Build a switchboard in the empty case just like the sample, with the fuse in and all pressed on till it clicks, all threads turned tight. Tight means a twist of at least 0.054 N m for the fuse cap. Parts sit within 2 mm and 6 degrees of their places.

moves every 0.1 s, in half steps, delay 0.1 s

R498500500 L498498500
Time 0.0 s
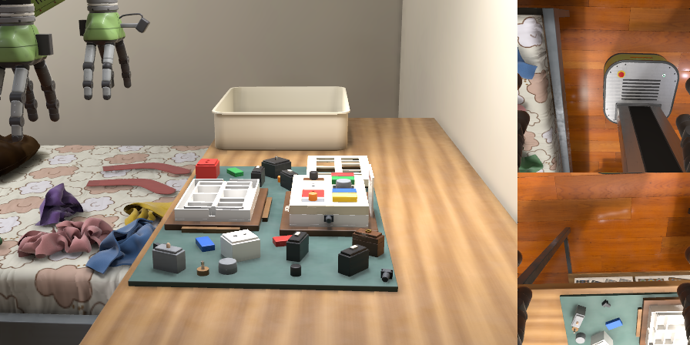C515 R410551518500600500509500600126t518426647i518574647m482574647r482426647e339516506 L424551606500600500491500400126t518574647i518426647m482426647r482574647e352516604

B503500500
B510500501
B519500502
B529500503
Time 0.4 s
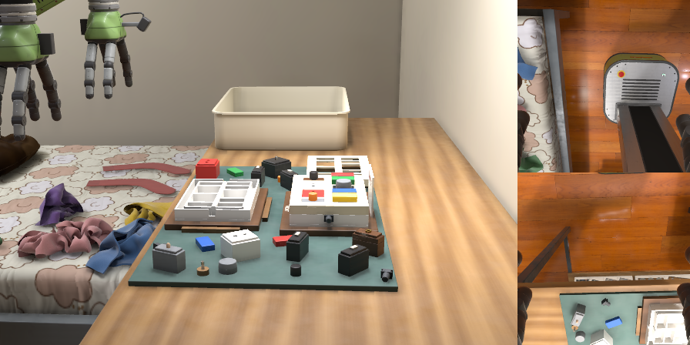C515 R412551518500600500509500600126t518426647i518574647m482574647r482426647e341516506 L426551606500600500491500400126t518574647i518426647m482426647r482574647e354515604

B538500503
B546500504
B551499505
B556499505
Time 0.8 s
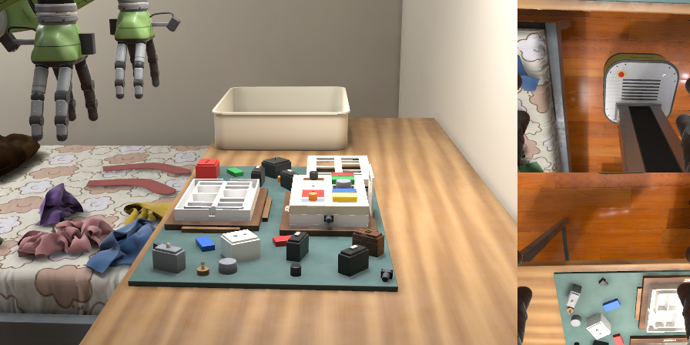C515 R429551517500600500508500600126t518426647i518574647m482574647r482426647e356516505 L442551606500600500492500400126t518574647i518426647m482426647r482574647e368516603

B558500505
B559500506
B557500506
R498498500 B555500505
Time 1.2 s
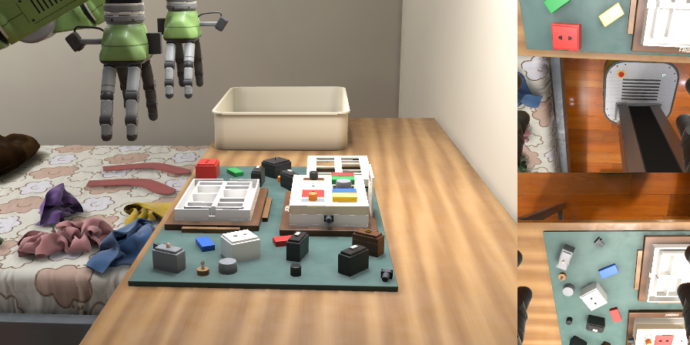C515 R454551517500600500506500600126t518426647i518574647m482574647r482426647e381516503 L466551606500600500494500400126t518574647i518426647m482426647r482574647e391515601

B551500504
B544499504
B537499504
B528500503
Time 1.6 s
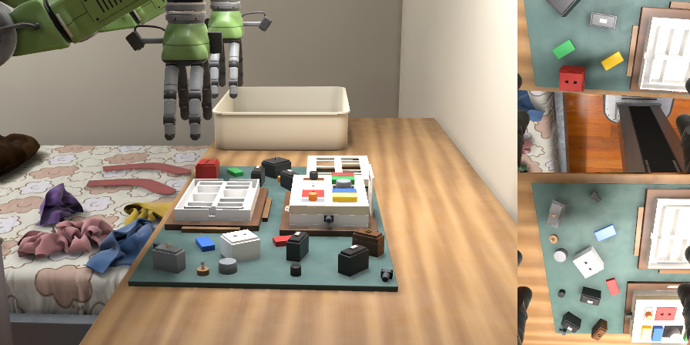C515 R476551517500600500505500600126t518426647i518574647m482574647r482426647e403516502 L486552606499600500495500400126t518574647i518426647m482426647r482574647e412515600

B519500501
B509500500
L494498501
hold
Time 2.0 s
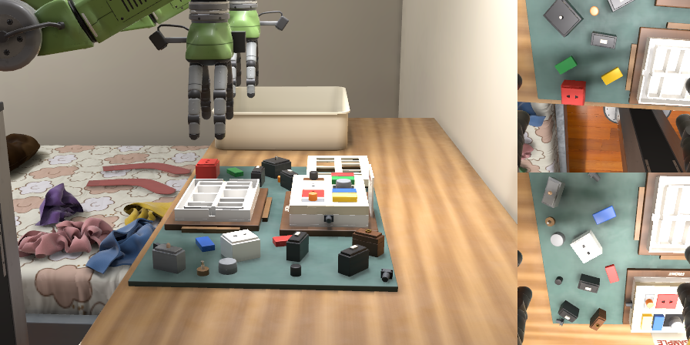C515 R482551517500600500505500600126t518426647i518574647m482574647r482426647e411516501 L493551606500600500495500400126t518574647i518426647m482426647r482574647e420515600

hold
hold
hold
hold
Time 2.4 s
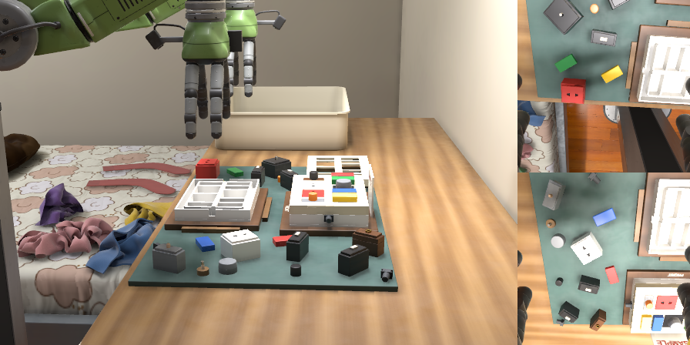C515 R481551517500600500505500600126t518426647i518574647m482574647r482426647e412516501 L492551606500600500495500400126t518574647i518426647m482426647r482574647e420515600

hold
hold
hold
hold
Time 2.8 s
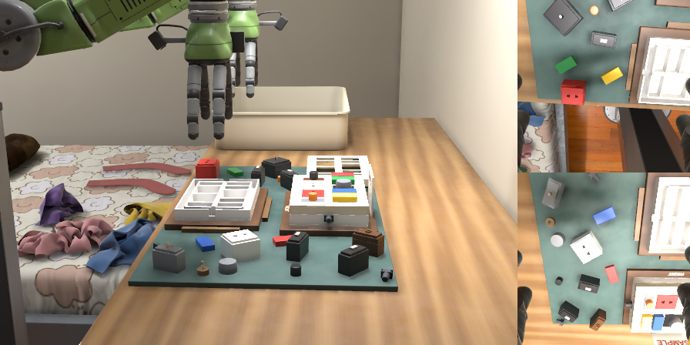C515 R482551517500600500505500600126t518426647i518574647m482574647r482426647e412516501 L492551606500600500495500400126t518574647i518426647m482426647r482574647e420515600

hold
hold
hold
hold
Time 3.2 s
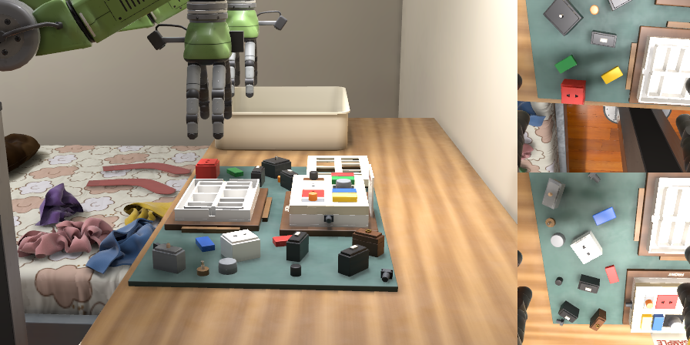C515 R482551517500600500505500600126t518426647i518574647m482574647r482426647e412516501 L492551606500600500495500400126t518574647i518426647m482426647r482574647e420516600

hold
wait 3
R507504495500496500500t500504500i500496500m500496500r500504500
R519510490500492500500t500510500i500490500m500490500r500510500
R536518482500484500500t500512500i500489500m500489500r500511500
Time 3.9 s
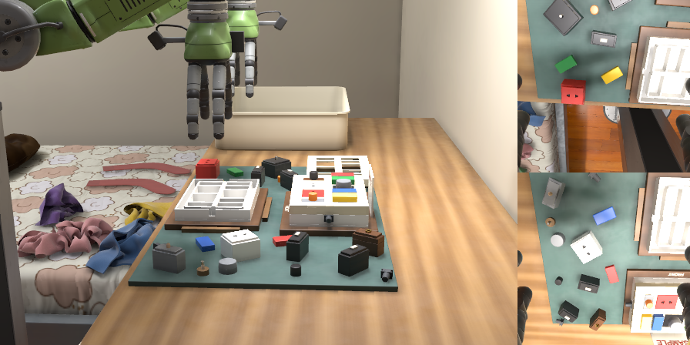C515 R483552516500600500504500600126t518427647i518573647m482573647r482427647e412516501 L492551606500600500495500400126t518574647i518426647m482426647r482574647e420516600

R551524474500476500500t500510500i500489500m500489500r500511500
R563530469500470498500t500507500i500489500m500489500r500511500
R566534464500468498500t500505500i500489500m500489500r500511500
R568534464500468498500t500505500i500489500m500489500r500511500
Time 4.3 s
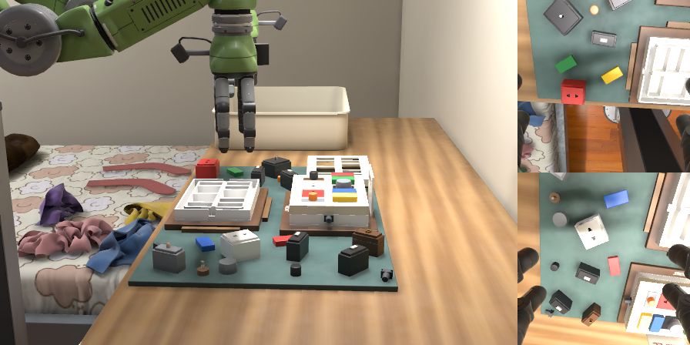C515 R493557511499600500488500599101t518441647i518558647m482558647r482442647e421519502 L492551606500600500495500400126t518574647i518426647m482426647r482574647e420516600

R570534464500468498500t500506500i500489500m500489500r500511500
R570534464500468496500t500507499i500489495m500489495r500511495
R570534464500468496500t500508500i500489491m500489491r500511491
R570534464500466496500t500509499i500488485m500488485r500512485
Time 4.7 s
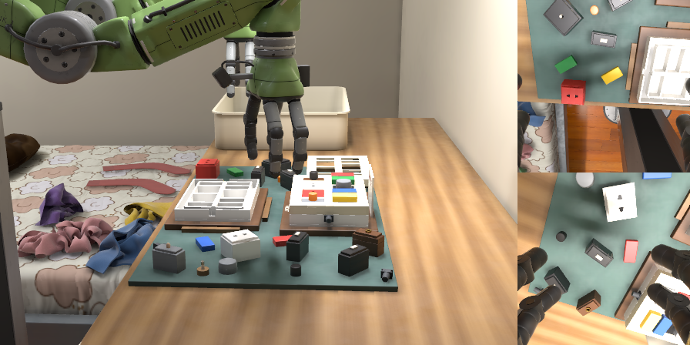C515 R508564504499600500465500594080t518448647i518544646m482544646r482456646e434521502 L492551606500600500495500400126t518574647i518426647m482426647r482574647e420516600

R570534464500466498500t500509495i500489488m500489488r500511488
R568534464500468498500t500509491i500490492m500490492r500510492
R568534464500468496500t500509488i500490497m500490497r500510497
R561538469500472496500t500511488i500494499m500494499r500506499
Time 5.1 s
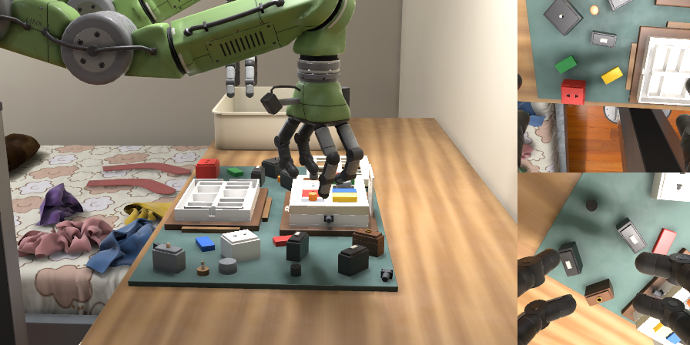C515 R523572497498600500444499583053t518460642i518530631m482530631r482470631e447521499 L492551606500600500495500400126t518574647i518426647m482426647r482574647e420516600

R549544474500476496500t500510493i500495500m500495500r500505500
R530552484500486496500t500508497
R513554492500494496500t500506499
R502544498t500505500
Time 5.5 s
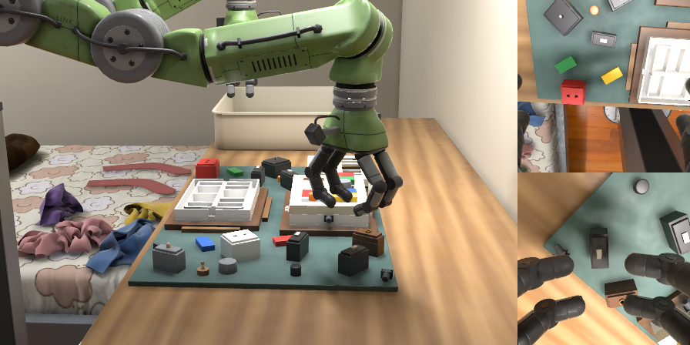C515 R534581491499600500431499573034t518472631i518523630m482523630r482477630e457521497 L492551605500600500495500400126t518574647i518426647m482426647r482574647e420516600

R498532500t500504500
R498516500500500498500
hold
R498498500
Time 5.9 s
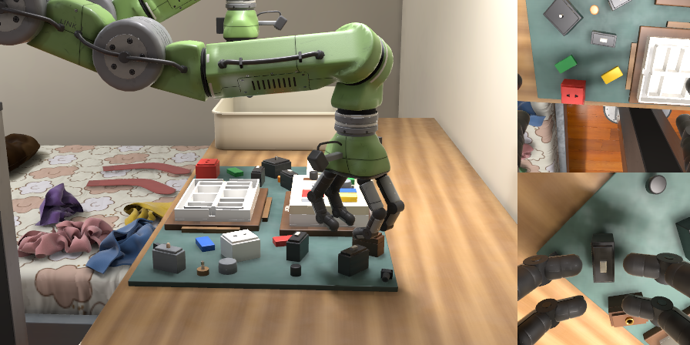C515 R534589491500600500431500572028t518478631i518522631m482522631r482478631e457523497 L492551606500600500495500400126t518574647i518426647m482426647r482574647e420515600

hold
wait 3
R496496500
hold
hold
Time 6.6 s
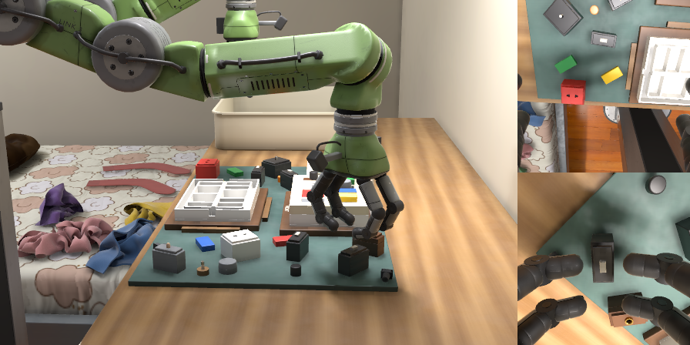C515 R534588491500600500431500572028t518478631i518522631m482522631r482478631e457523497 L492551606500600500495500400126t518574647i518426647m482426647r482574647e420515600

hold
R500508500
R500518500
R498530498
R498536498
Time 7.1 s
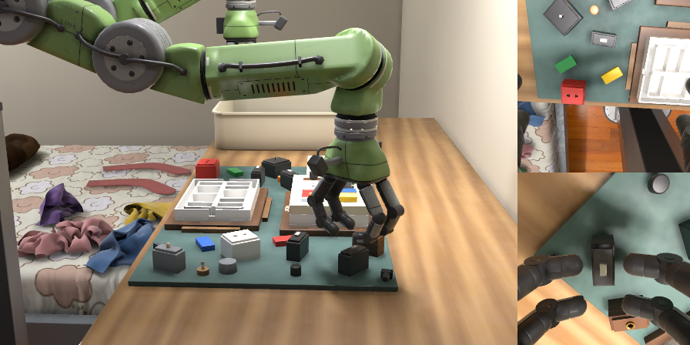C515 R534591491500600500431500572028t518478631i518522631m482522631r482478631e457524497 L492551606500600500495500400126t518574647i518426647m482426647r482574647e420515600

R498532500
R498520500
hold
hold
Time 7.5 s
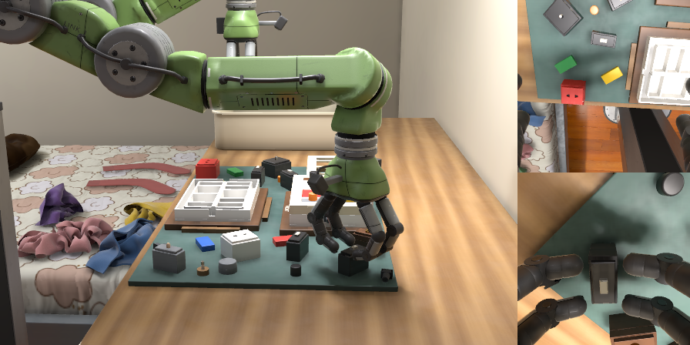C515 R534597491500600500431500572028t518478631i518522631m482522631r482478631e457525497 L492551605500600500495500400126t518574647i518426647m482426647r482574647e420515600

hold
R498500500t500505500i500495500m500495500r500505500
Rt500510500i500489500m500489500r500511500
Rt500500499i500499499m500499499r500502499
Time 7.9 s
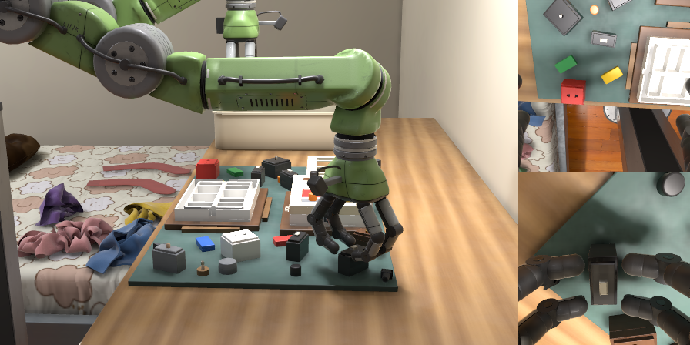C515 R534597491500600500431500572023t518481631i518520631m482520631r482480631e457525497 L492551606500600500495500400126t518574647i518426647m482426647r482574647e420515600

Rt500502498i500495497m500495497r500505497
Ri500496497m500496497r500504497
Rt500504499i500494498m500494498r500505498
Rt500504499i500494498m500493498r500506498
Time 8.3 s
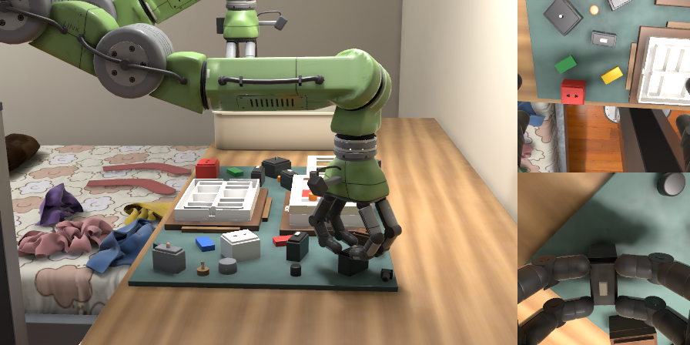C515 R534597491500600500431500572017t518483630i518516629m482516629r482484630e457525497 L492551606500600500495500400126t518574647i518426647m482426647r482574647e420515600

Rt500504498i500493497m500493497r500507497
Ri500492496m500492496r500508496
Rt500505497i500491496m500491496r500509496
R498496500t500506497m500490495r500510495
R498494500i500490495r500511495
R498486500t500507496i500489494m500489494r500512494
R498476500
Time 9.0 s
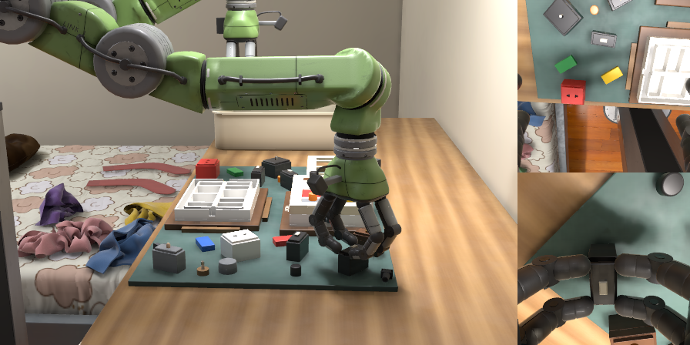C515 R534597491500600500431500572016t518483630i518516630m482516630r482484630e457525497 L492551606500600500495500400126t518574647i518426647m482426647r482574647e420515600

R495456507500502500500
R484432518500508500500
R466434538500516500500
R443462563500528502500e450504524 Le502502500
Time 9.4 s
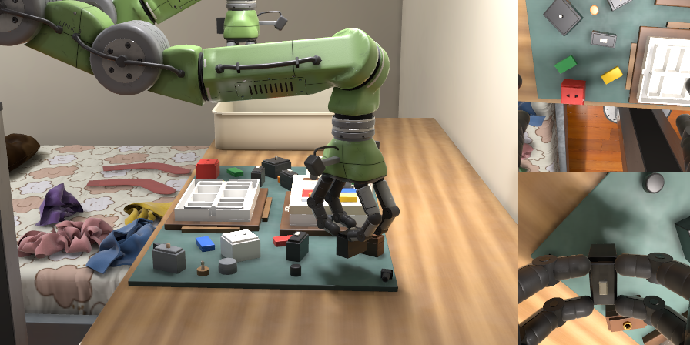C515 R533588493501600500432500574016t518484630i518516630m482516630r482484630e455524498 L492551605500600500495500400126t518574647i518426647m482426647r482574647e420515600

R429488581500534502500
R425498587500538502500
R425502587500538502500
R427500587502538502500
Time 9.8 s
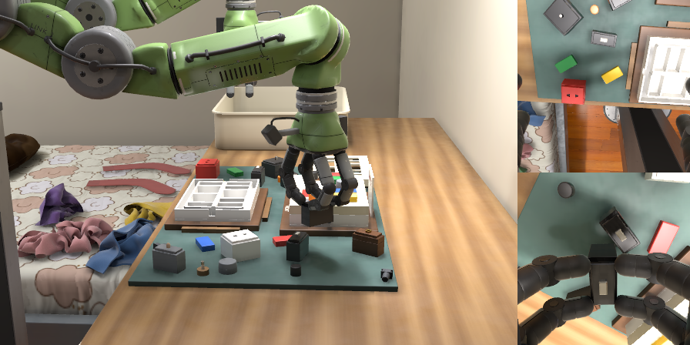C515 R520583507501600500450501587016t518484630i518516630m482516630r482484630e443527503 L492551606500600500495500400126t518574647i518426647m482426647r482574647e420516600

R425500585502538502500
R423500585500538502500
R425500585500538502500
R425500587502538500500
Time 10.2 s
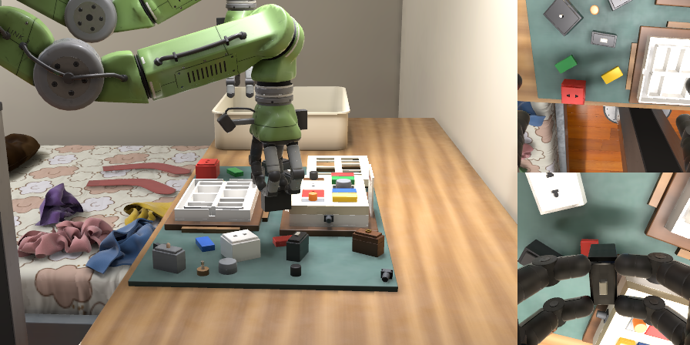C515 R505583525500600499476501597016t518484630i518516630m482516630r482484630e430531506 L492551606500600500495500400126t518574647i518426647m482426647r482574647e420516600

R429502583502538500500
R432502576502534502500
R448508558502526502500
R471520531502514502500
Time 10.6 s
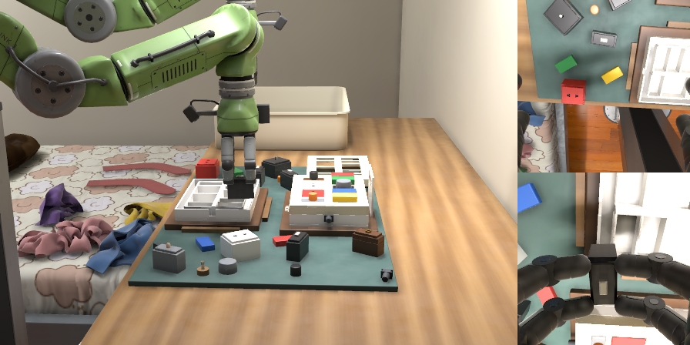C515 R490583542501600499502501600016t518484630i518516630m482516630r482484630e422534508 L492551606500600500495500400126t518574647i518426647m482426647r482574647e420516600

R489522511
hold
hold
R498500498
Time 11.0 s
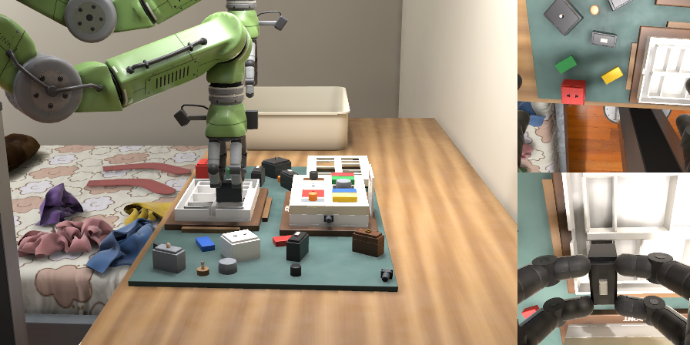C515 R487587547500600500508500600016t518484630i518516630m482516630r482484630e421536508 L492551606500600500495500400126t518574647i518426647m482426647r482574647e420516600

hold
R498502498500502500500
R496506496
R498510496500502500500
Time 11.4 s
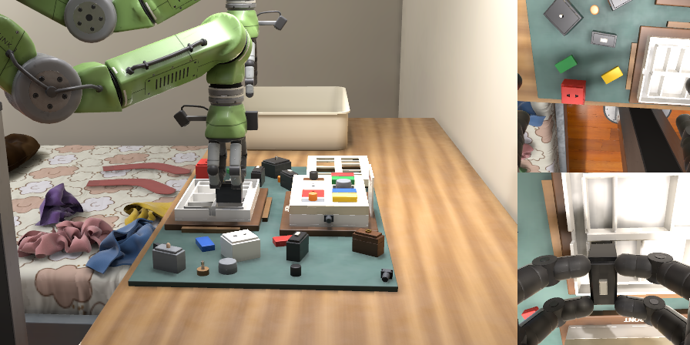C515 R486587546500600500509500600016t518484630i518516630m482516630r482484630e421536508 L492551606500600500495500400126t518574647i518426647m482426647r482574647e420516600

R500510498
R500510500
R498512498
R496516498
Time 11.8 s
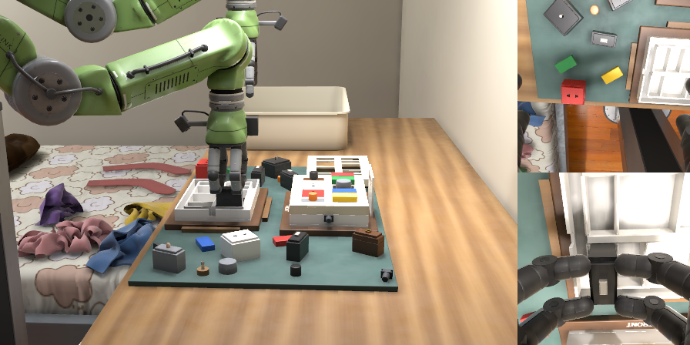C515 R487590546500600500509500600016t518484630i518516630m482516630r482484630e421537508 L492551606500600500495500400126t518574647i518426647m482426647r482574647e420516600

R498518498
R498514500
hold
hold
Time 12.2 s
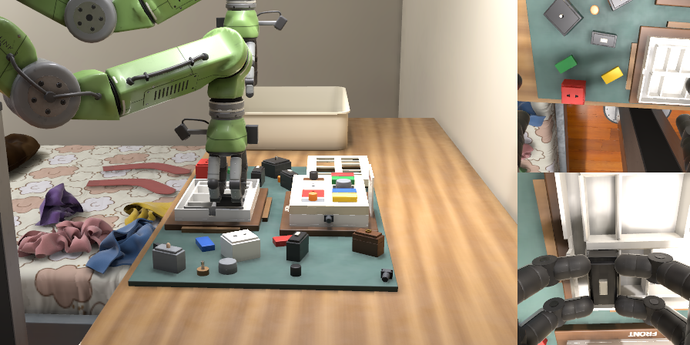C515 R486593546500600500509500600016t518484630i518516630m482516630r482484630e420538507 L492551606500600500495500400126t518574647i518426647m482426647r482574647e420516600

hold
Rt500503498i500494497m500494497r500506497
Rt500500501i500499500m500499500r500501500
Rt500499500i500501500m500501500r500499500
R498500498t500498500i500502500m500502500r500498500
Rt500497500i500503500m500503500
Rt500498500r500498500
hold
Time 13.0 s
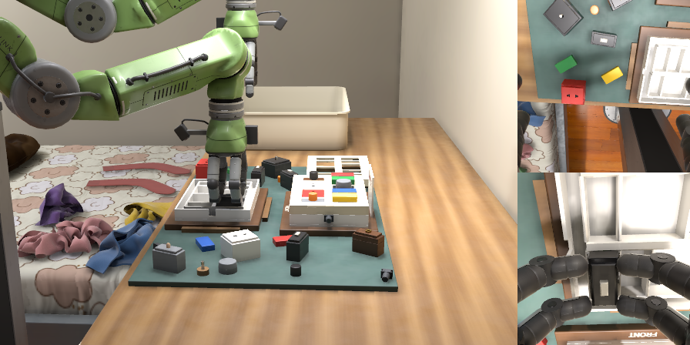C515 R486593546500600500509500600021t518481630i518518630m482518630r482482630e420538507 L492551606500600500495500400126t518574647i518426647m482426647r482574647e420516600

hold
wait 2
R498486500t500498500i500503500m500503500r500497500 L500492500
R498474500 L502490500500500498500
R498478500
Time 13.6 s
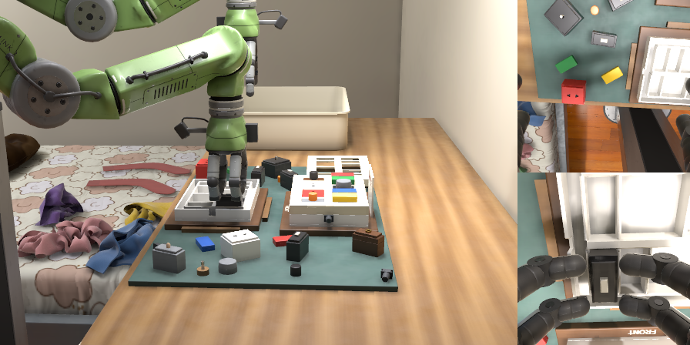C515 R486591546500600500509500600024t518480630i518520630m482520630r482480630e420538507 L492551606500600500495500400126t518574647i518426647m482426647r482574647e420515600

hold
L498498500
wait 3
L496498498
R498500498
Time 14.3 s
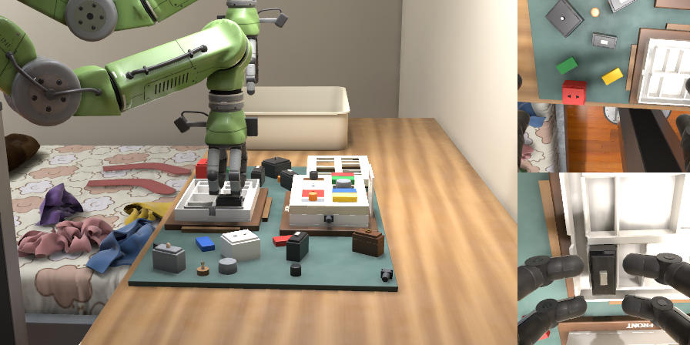C515 R486590546500600500509500600026t518479630i518522630m482522630r482478630e420537508 L493550606501600500495500400126t518574647i518426647m482426647r482574647e421515600

hold
hold
hold
R500482498 L510510499
R505468493500502500500 L524526497
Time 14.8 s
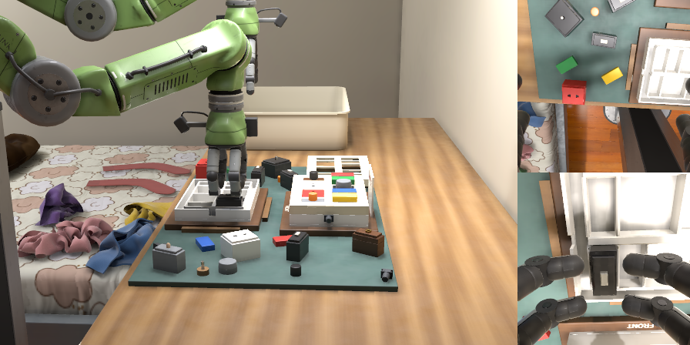C515 R486590546500600500509500600026t518479630i518522630m482522630r482478630e420537507 L492550606501600500495500400126t518574647i518426647m482426647r482574647e420515600

R534472476500510500500 L546546501
R565484456498518500500 L564560511e555532506
R586492442498524500500e557486508 L565554545e554516512
R593496437500526500500e563484503 L553536578e547500521
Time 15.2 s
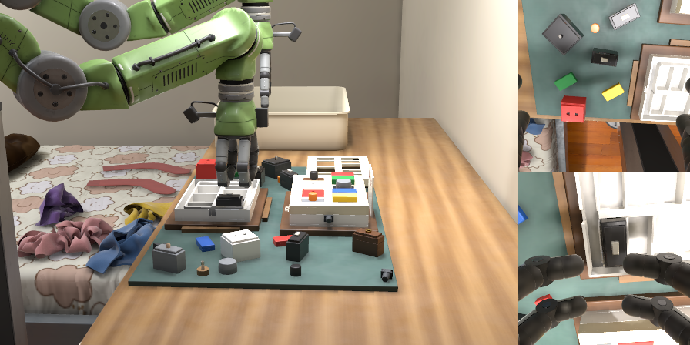C515 R493585541500600500516500599027t518479630i518522630m482522630r482478630e425535509 L501559606500600500495500400126t518574647i518426647m482426647r482574647e429520601

R593496435500528498500e566482499 L536514603
R589498436500528498500 L523502612502500498500
R588496438500526498500 L517498613
R590496437500526498500 L516500605
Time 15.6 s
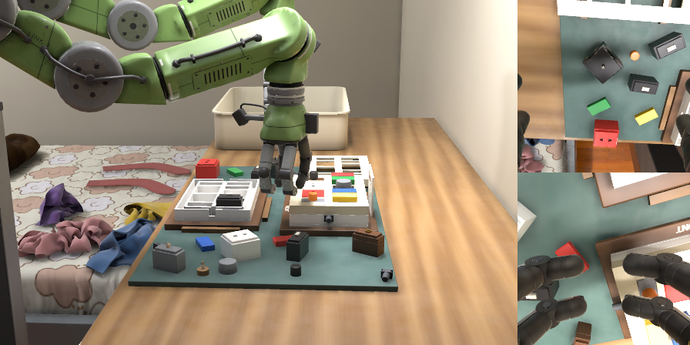C515 R513585528499600500535500594027t518479630i518522630m482522630r482478630e439532509 L510564626499600499495499400126t518574647i518426647m482426647r482574647e438520606

R591498435498526498500 L512516567502500500500
R592500437498526496500 L505526530
R582506442500524496500 L499520506
R569514450500520498500 L496506500
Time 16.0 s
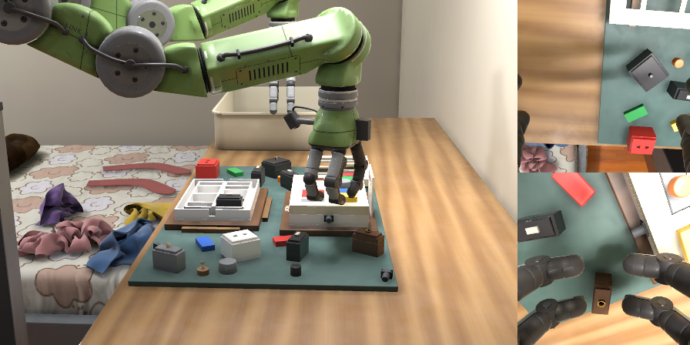C515 R532585515499600500552501586027t518479630i518522630m482522630r482478630e456526506 L513567640499600499495499400126t518574647i518426647m482426647r482574647e444521612

R539524469500512498500
R513530488
R498522500
hold
